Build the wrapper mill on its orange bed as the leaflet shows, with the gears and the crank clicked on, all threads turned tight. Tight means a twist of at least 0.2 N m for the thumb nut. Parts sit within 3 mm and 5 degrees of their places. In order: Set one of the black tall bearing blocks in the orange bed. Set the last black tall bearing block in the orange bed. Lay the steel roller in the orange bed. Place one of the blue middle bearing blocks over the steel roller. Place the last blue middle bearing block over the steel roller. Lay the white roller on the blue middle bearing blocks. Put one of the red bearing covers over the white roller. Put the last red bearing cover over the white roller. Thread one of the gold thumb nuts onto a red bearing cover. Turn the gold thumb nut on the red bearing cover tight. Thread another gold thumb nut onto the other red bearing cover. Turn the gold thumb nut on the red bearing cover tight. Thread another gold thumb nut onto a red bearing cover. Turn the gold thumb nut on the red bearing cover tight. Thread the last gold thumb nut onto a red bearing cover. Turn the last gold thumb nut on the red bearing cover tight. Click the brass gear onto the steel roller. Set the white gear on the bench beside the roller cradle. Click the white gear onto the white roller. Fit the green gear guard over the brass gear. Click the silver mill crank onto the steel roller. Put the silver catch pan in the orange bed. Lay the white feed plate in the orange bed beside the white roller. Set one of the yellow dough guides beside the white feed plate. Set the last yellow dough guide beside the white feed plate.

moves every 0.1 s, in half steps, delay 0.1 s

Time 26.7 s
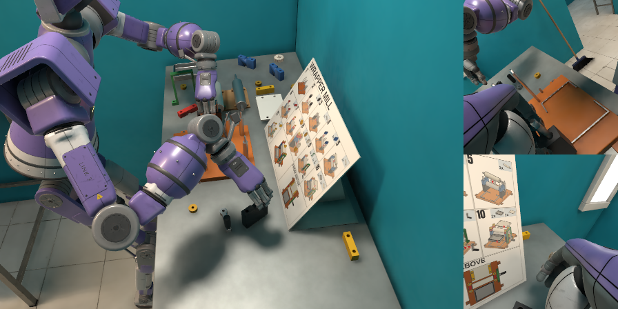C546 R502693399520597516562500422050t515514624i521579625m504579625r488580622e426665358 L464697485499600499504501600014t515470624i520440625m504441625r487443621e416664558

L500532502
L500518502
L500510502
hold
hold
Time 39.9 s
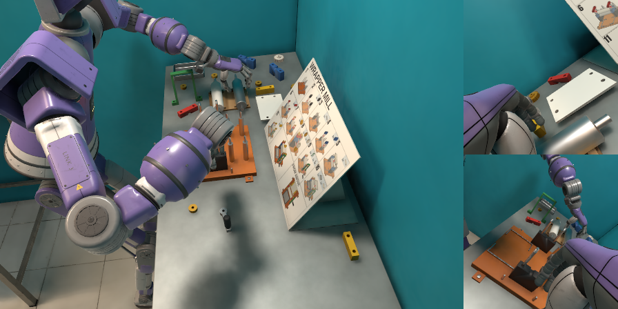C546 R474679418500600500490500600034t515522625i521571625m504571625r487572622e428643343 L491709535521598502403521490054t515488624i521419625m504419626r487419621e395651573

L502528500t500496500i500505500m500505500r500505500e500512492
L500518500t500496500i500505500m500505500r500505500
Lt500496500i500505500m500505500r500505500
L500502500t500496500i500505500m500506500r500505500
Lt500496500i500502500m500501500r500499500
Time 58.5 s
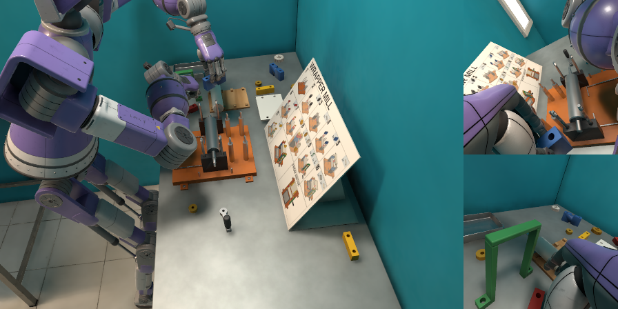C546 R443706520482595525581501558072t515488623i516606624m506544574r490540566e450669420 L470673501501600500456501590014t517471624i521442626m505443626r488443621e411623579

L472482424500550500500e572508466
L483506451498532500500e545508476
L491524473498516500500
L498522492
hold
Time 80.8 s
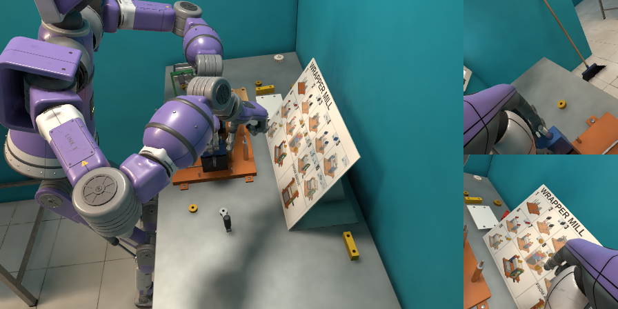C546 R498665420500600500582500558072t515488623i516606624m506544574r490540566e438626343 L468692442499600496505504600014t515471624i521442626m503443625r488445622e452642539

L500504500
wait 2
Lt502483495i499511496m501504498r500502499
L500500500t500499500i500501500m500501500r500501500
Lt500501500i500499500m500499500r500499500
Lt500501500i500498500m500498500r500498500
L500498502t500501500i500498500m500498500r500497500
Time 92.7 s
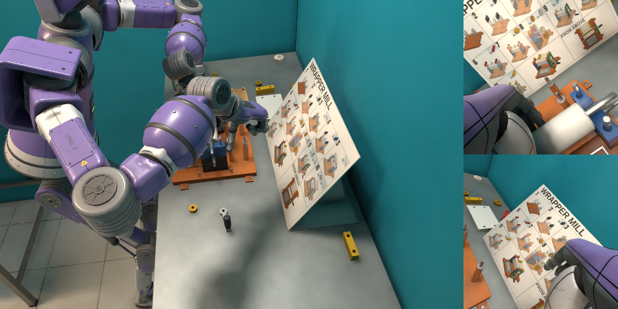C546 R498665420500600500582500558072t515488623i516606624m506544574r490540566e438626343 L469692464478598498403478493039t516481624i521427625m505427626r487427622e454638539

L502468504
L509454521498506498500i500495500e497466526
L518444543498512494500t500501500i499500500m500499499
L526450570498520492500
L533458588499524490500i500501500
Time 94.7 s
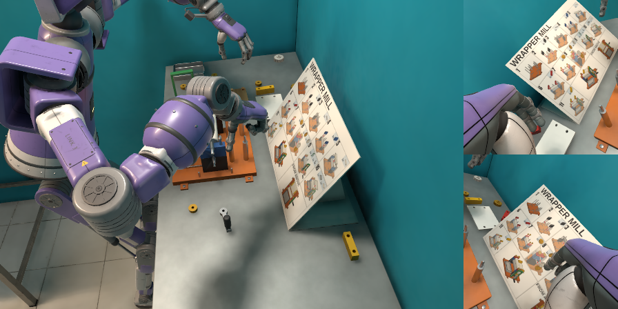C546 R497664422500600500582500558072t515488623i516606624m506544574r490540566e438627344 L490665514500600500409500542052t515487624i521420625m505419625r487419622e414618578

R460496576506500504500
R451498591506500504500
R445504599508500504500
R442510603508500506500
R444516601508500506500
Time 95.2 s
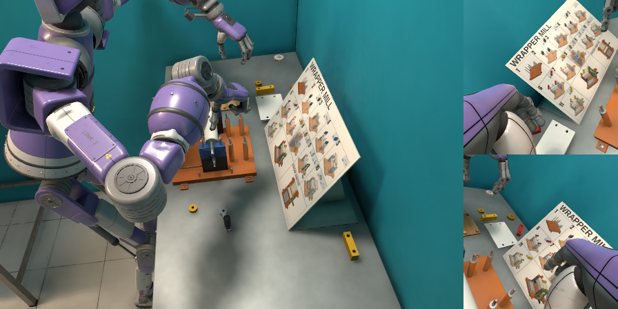C546 R486664442496600506582500558072t515488623i516606624m506544574r490540566e448630352 L490665514500600500409500542052t515487624i521420625m505419625r487419622e415618578

R446522601508500504500
R444530601508500504500e546536583
R444536601508500506500e539540588
R447540599508500506500e531546590
R449546595508500504500e521552591
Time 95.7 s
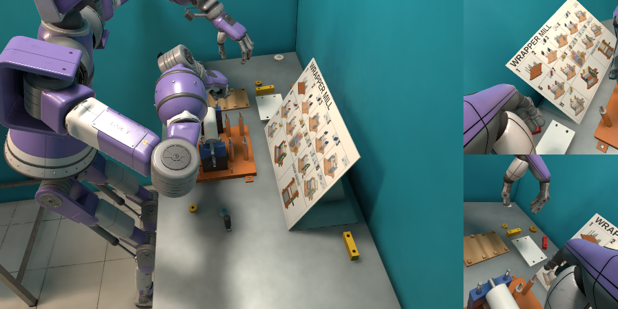C546 R471672469491599512582500558072t515488623i516606624m506544574r490540566e460639373 L490665514500600500409500542052t515487624i521420625m505419625r487419622e415618578

R449548597508500504500e511552593
R449550593508500504500e501552590
R449556591508500504500e491552588
R449562589508500504500e483554583
R453562588508500504500e476550579
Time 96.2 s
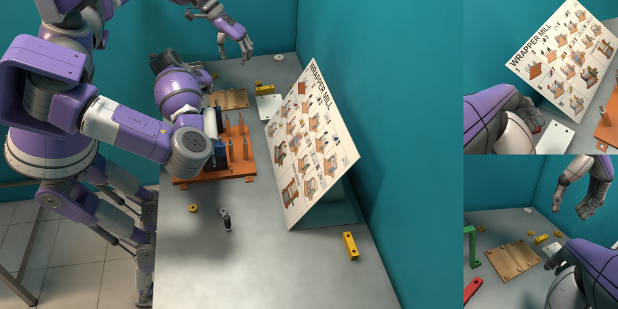C546 R457687496486597519582500558072t515488623i516606624m506544574r490540566e462655401 L490665514500600500409500542052t515487624i521420625m505419625r487419622e415618578

R453566586508500504500e470548574
R456568582506500504500e464544568
R458570578506500504500e463542562
R467560562506500502500e465534548
R476546545e474524533
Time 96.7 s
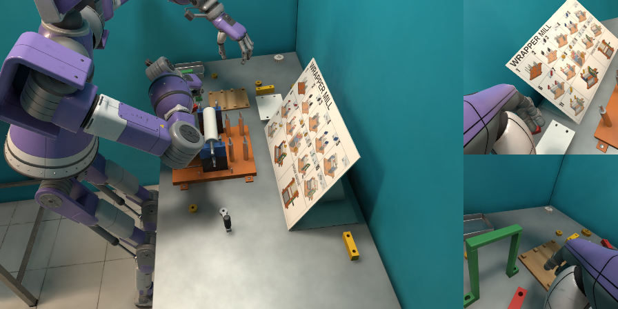C546 R446702516483596523582501558072t515488623i516606624m506544574r490540566e455665416 L490665514500600500409500542052t515487624i521420625m505419625r487419622e415618578

R487524523504500500500
hold
hold
hold
R502514500
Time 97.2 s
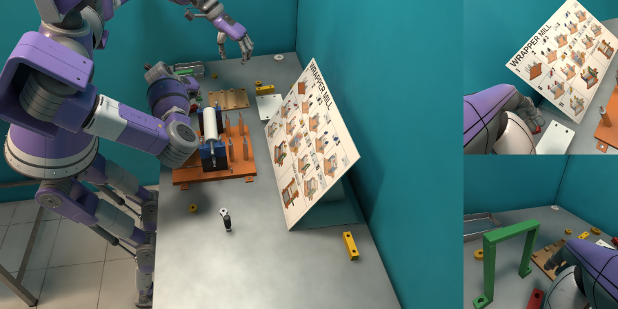C546 R444707520483595525582500558072t515488623i516606624m506544574r490540566e451668420 L490665514500600500409500542052t515487624i521420625m505419625r487419622e415618578

R504530500
R504538498
R502540498500500502500
R500538500
R502530500e496506498
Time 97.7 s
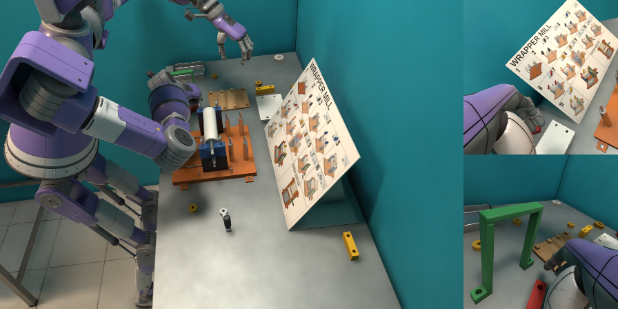C546 R444715520482595525582501558072t515488623i516606624m506544574r490540566e449671419 L490665514500600500409500542052t515487624i521420625m505419625r487419622e414618578

R502520500e498502500
R500512500e498502500
R500506500e498502500
hold
hold
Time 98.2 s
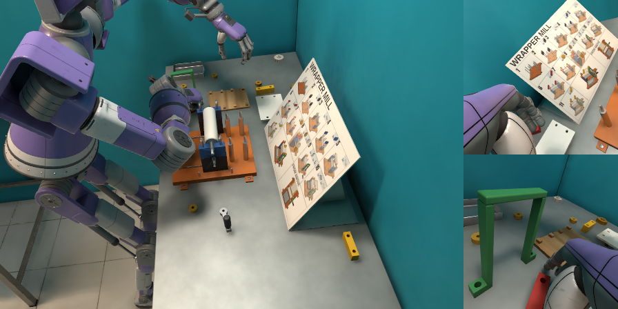C546 R444719520482595525582500558072t515488623i516606624m506544574r490540566e448671419 L490665514500600500409500542052t515487624i521420625m505419625r487419622e415618578

hold
Rt500510502i499495502
hold
Rt500508501i500496501
Rt500504500i500494501
Rt500503499i500494500
Rt500504500i500495500
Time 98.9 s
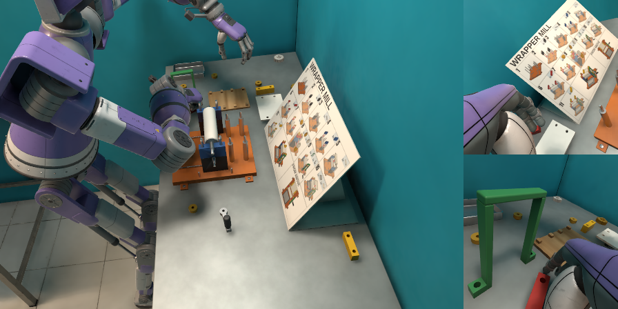C546 R445719520482595525582500558058t515498625i515599625m506544574r490540566e448671419 L490665514500600500409500542052t515487624i521420625m505419625r487419622e415618578

Rt500505500i500496500
Rt500506500i500495500
Rt500505500
Rt500505501i500495501
Rt501516500i501484501m500500497r500501498
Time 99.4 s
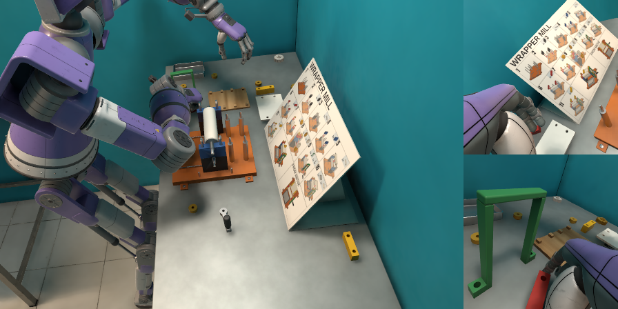C546 R445719520482595525582500558050t515503624i515593625m506544574r490540566e448671419 L490665514500600500409500542052t515487624i521420625m505419625r487419622e415618578

Rt502528498i502473499r500500497
Rt501531497i502470498m500500497r500500497
Ri502469498m500500497r500500497
Rm500500497r500500497
Rt502530497m500500497r500500497
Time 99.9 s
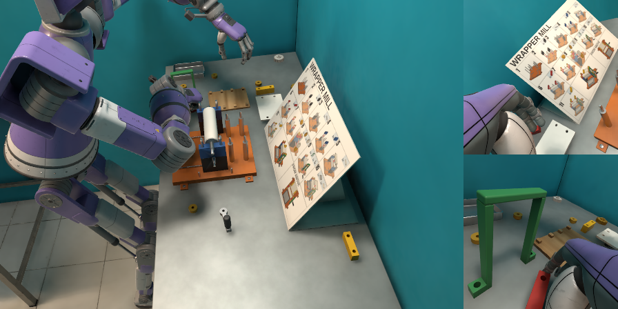C546 R445719520482595525582500558048t515505625i515591626m506544570r490540563e448671419 L490665514500600500409500542052t515487624i521420625m505419625r487419622e415618578

Rm500500497r500501497
R500490498
R500470498m500500497r500501497
R504442492500504500500
R511418483500510500500m500501497r500501498e524476493
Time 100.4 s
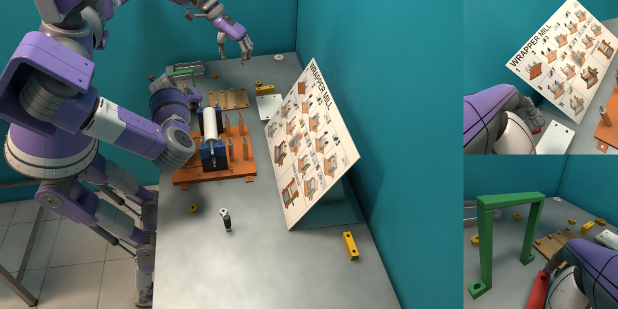C546 R445715520482595525582500558048t515505625i515591626m506544565r490542558e450670419 L490665514500600500409500542052t515487624i521420625m505419625r487419622e415618578

R520402467500514500500e531470488
R526396455500518500500e531468484
R535408442500526500500e525474475
R546420426500534498500
R551438415498538500500
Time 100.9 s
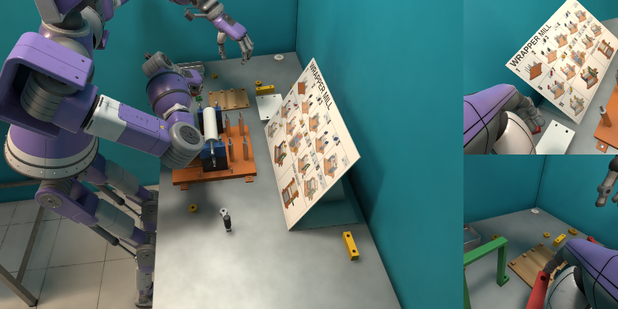C546 R450692511486595528589500545048t515505625i515591626m506545563r490542556e456664415 L490665514500600500409500542052t515487624i521420625m505419625r487419622e414618578

R555444407498542500500
R553448413498540500500e510482455
R546450426500534500500e514478465
R535466448500524500500
R520500471498514500500
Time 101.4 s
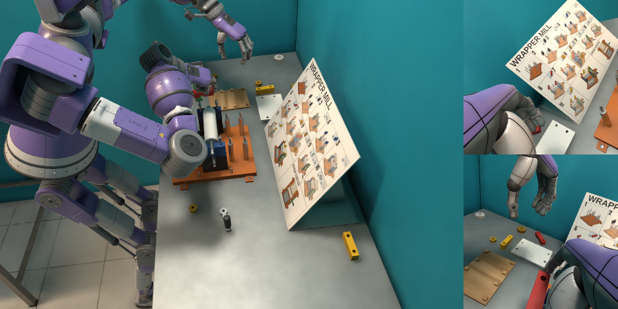C546 R464677489496595531599500513048t515505625i515591626m506545563r490542556e459660403 L490664514500600500409500542052t515487624i521420625m505419625r487419622e414618578

R507518488
hold
hold
hold
R502500500
R504502500
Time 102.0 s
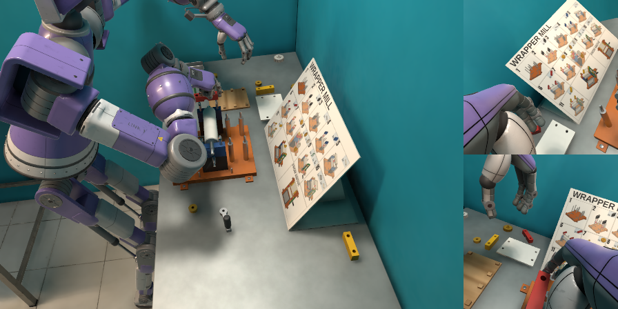C546 R466678485498595531600500507048t515505625i515591626m506545563r490542556e458661400 L490665514500600500409500542052t515487624i521420625m505419625r487419622e415618578

R506502500
R508504500
R506504500
R504504498
R500504498
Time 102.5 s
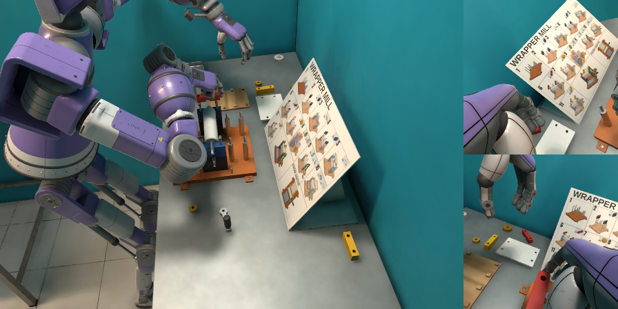C546 R468679485498595531600500507048t515505625i515591626m506545563r490542556e458661400 L490665514500600500409500542052t515487624i521420625m505419625r487419622e415618578

R500506500
R500506500
R500508500
R500508500t503531497r500501499
R500512500500502500500
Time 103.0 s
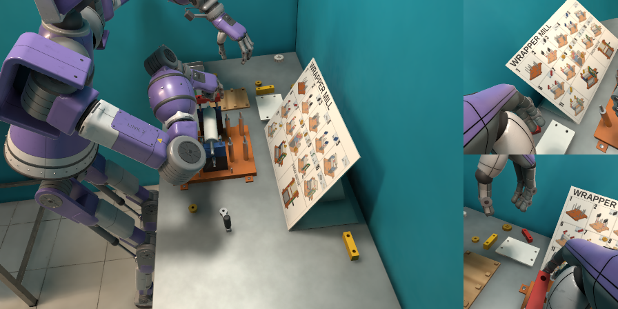C546 R468680485498595531600500507048t515505625i515591626m506545563r490542556e458661399 L490665514500600500409500542052t515487624i521420625m505419625r487419622e415618578

R500516500
R500500500500500500500
hold
hold
hold
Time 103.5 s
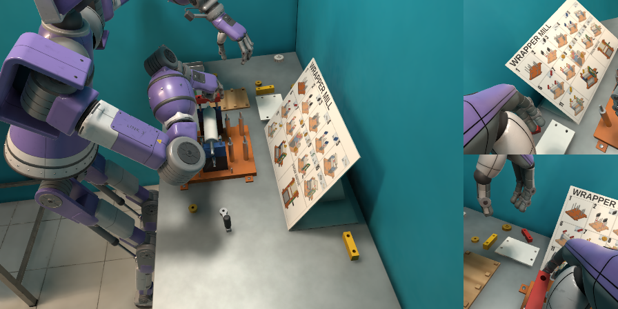C546 R468680485498595531600500507048t516505625i515591626m506545563r490543555e457662399 L490665514500600500409500542052t515487624i521420625m505419625r487419622e415618578

hold
hold
R500500502
R498496502
R498492502
R498492500500498498500
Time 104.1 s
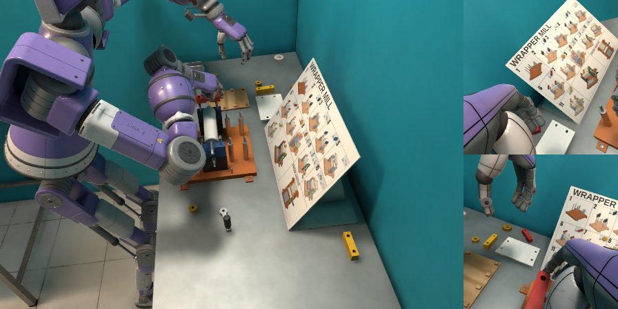C546 R468680485498595531600500507048t516505625i515591626m506545563r490543555e458662399 L490665514500600500409500542052t515487624i521420625m505419625r487419622e415618578

hold
R500502498
R500504500
R500504500t501530497
R500506500
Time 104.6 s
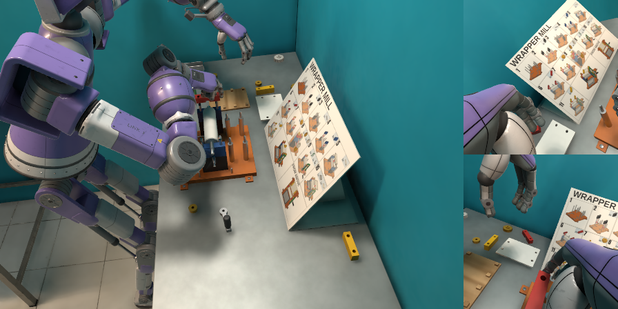C546 R467680485499595531600499508048t516505625i515591626m506545563r490543555e458661399 L490665514500600500409500542052t515487624i521420625m505419625r487419622e415618578

R500508500
R500508500
R500508500
R500510500
R500510500
